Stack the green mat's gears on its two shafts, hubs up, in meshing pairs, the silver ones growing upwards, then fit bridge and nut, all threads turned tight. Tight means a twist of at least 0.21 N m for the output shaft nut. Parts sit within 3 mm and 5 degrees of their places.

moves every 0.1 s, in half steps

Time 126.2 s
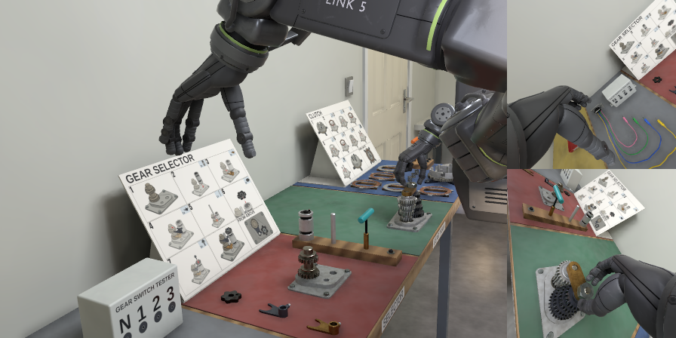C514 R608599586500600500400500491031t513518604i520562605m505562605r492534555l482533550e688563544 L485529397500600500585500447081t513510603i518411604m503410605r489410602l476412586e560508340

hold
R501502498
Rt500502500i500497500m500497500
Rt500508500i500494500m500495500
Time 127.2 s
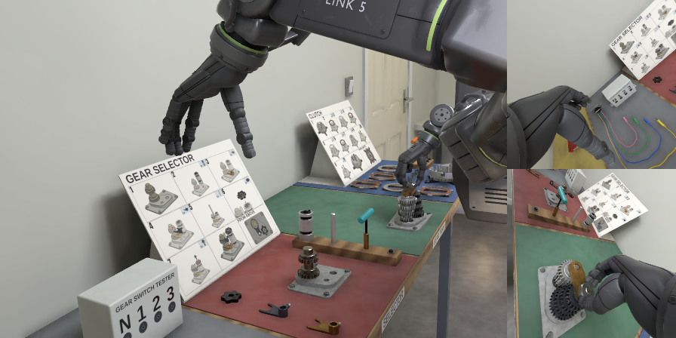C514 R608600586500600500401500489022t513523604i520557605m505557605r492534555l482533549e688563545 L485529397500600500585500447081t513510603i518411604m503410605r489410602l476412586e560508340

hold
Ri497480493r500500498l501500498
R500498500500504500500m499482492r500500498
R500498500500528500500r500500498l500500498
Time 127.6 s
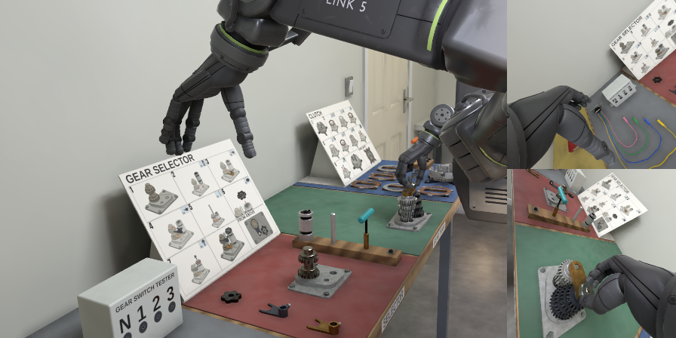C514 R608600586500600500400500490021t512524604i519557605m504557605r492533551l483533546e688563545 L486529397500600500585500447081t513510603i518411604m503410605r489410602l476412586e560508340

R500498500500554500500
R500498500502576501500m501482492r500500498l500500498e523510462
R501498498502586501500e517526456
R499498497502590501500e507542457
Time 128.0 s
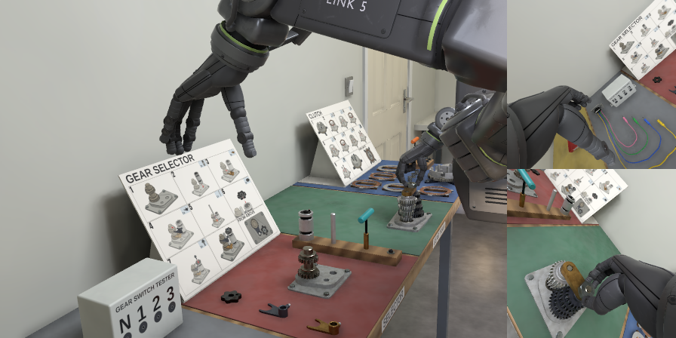C514 R609600586500600500404500527019t508525603i519556605m505556605r492533549l482533544e691564540 L486529397500600500585500447081t513510603i518411604m503410605r489410602l476412586e560508340

R499498497502588501500r500501498l500501499
R501496498501566503500
R500496500t514533483l500501499
R502496501t517532485i498483494m499485493r500501499l500501499
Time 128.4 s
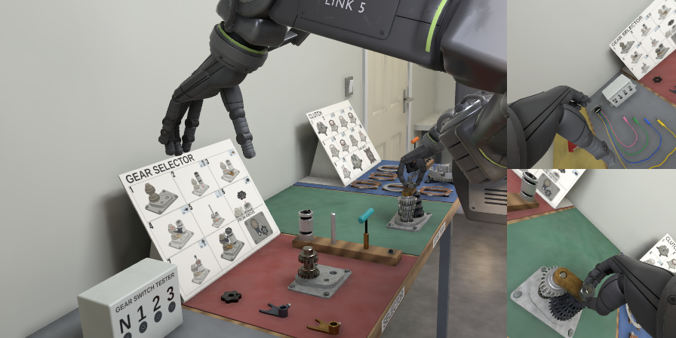C514 R608600586499600500418499557017t503526603i520555605m506556605r492534548l482534543e690570535 L485529397500600500585500447081t513510603i518411604m503410605r489410602l476412586e560509340

R502496501500506500500t518530486i498484494
Rt519529487i497485494m498487494
Rt518527488i496486495m498488495r499501500
R501496498501500498500t514521493i497489497m499491497
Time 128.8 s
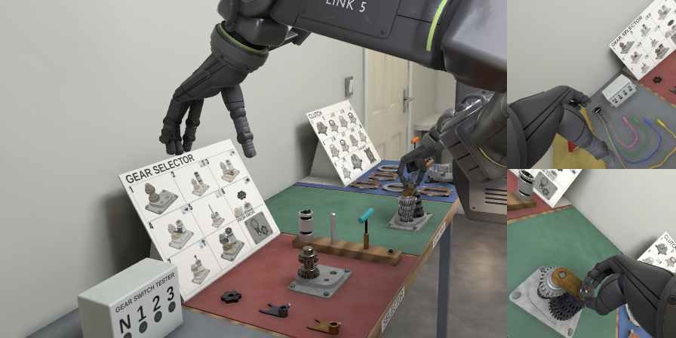C514 R608600586499600500418499558017t505525603i521555605m505555604r492535547l482535543e690571535 L486529397500600500585500447081t513510603i518411604m503410605r489410602l476412586e560509340

R501496498501488498500t505507499i499496499m501497499r500501500
R501496498500476500500t499500500i501500500m501501500r501499500
R501496498500464500500t500499500i500501500m501502500
R501496498500460500500t500499500i500501500m501502500
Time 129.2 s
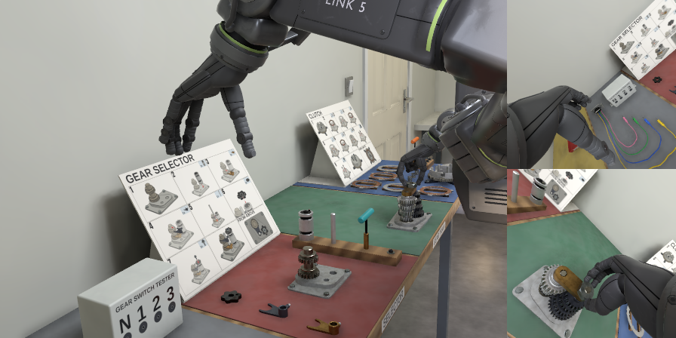C514 R608600586500600500412500547021t504523603i522557606m506557605r492535547l482535543e691569536 L486529397500600500585500447081t513510603i518411604m503410605r489410602l476412586e560509340

R501498498500456500500t500498500i500502500m501502500
R501494498500458500500t502493500i500505500m500505500r500500501l500500501
R501478498500470500500t505488501i499510500m500513500r499499503
R501458498t506488501i499510500m499513500l500498504
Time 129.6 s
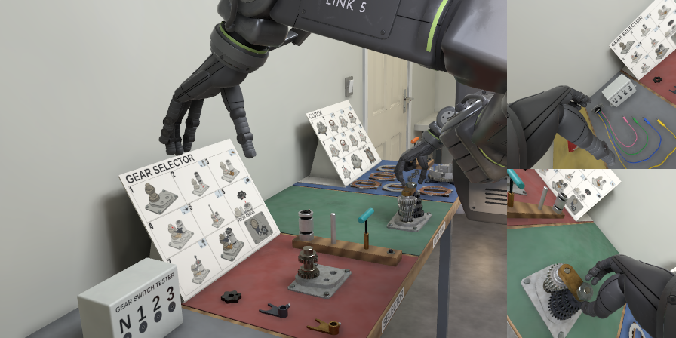C514 R609599586500600500404500530033t506517604i522562606m506563605r492534548l482535543e690567538 L486529397500600500585500447081t513510603i518411604m503410605r489410602l476412586e560509340

R508432496t505493501i499506500m499507501r500500505l500499503
R516412491500500500500t504497500m499500500r500500504l501499505e504480508
R528400483498504499500i499501500r500500503l501499503e517466499
R538396475r500500502l500500501e521464494
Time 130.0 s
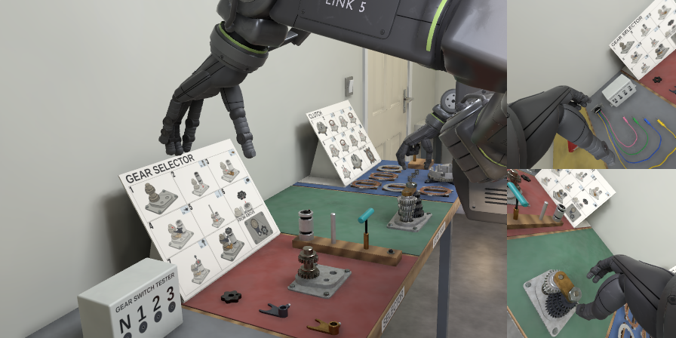C514 R611585584500600500404500528046t512510604i520568606m505569605r492534554l482533549e691565539 L485529397500600500585500447081t513510603i518411604m503410605r489410602l476412586e560508340

R542406473500504500500r500500502l500500501e526464486
R539420473l500500501e524468485
R528446480500502500500e518476488
hold
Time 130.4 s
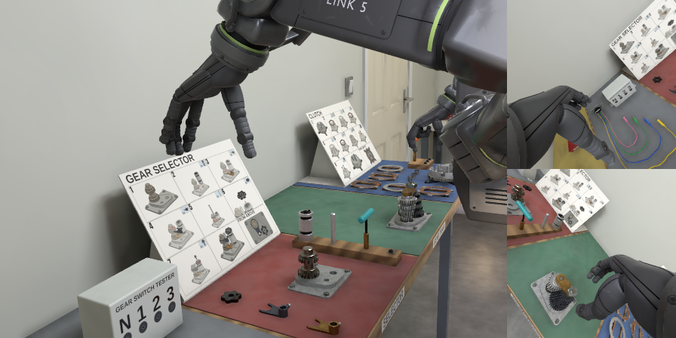C514 R617573581500600501404500529046t512510604i520569606m505569605r492534555l482533550e695560537 L486529397500600500585500447081t513510603i518411604m503410605r489410602l476412586e560509340

hold
hold
hold
hold
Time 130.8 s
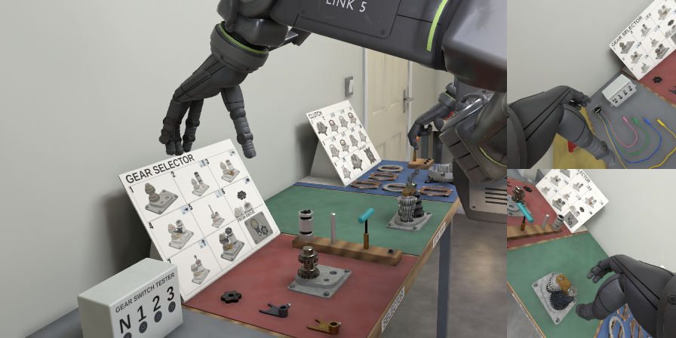C514 R617573580500600500404500529046t512510604i520569606m505569605r492534555l482533550e695559537 L486529397500600500585500447081t513510603i518411604m503410605r489410602l476412586e560508340

hold
hold
hold
hold
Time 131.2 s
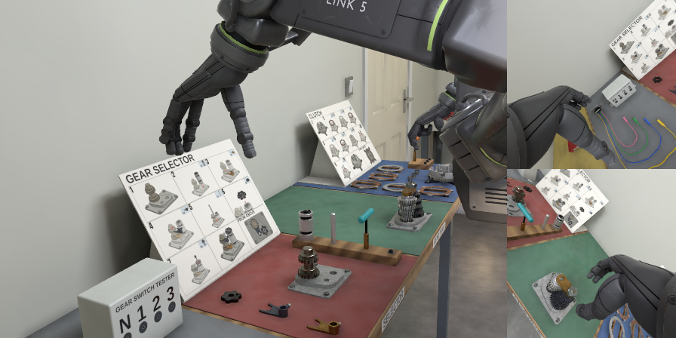C514 R617573580500600500404500529046t512510604i520569606m505569605r492534555l482533550e695559537 L486529397500600500585500447081t513510603i518411604m503410605r489410602l476412586e560508340

done
